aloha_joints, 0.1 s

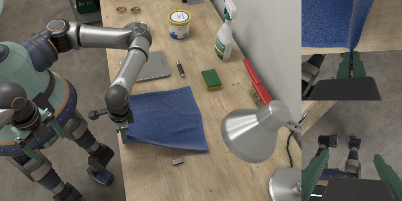R joints 112 32 -79 116 -63 102 -91, 315 -95 237, 0 0 -100, 0 -100 0, 80. L joints 87 32 -83 104 92 -96 118, 405 105 83, -6 -1 -100, 72 -69 -3, 4. Torso joints 370. Camera 786 -198 889, -38 48 -79, 83 56 -6
[1.512, 0.556, -1.454, 1.816, 1.599, -1.673, 2.066, 0.05, 1.956, 0.558, -1.372, 2.019, -1.094, 1.774, -1.596, 1.00, 0.370]

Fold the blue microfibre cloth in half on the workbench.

[1.521, 0.682, -1.413, 1.942, 1.688, -1.722, 2.069, 0.00, 1.956, 0.558, -1.373, 2.019, -1.094, 1.774, -1.596, 1.00, 0.370]
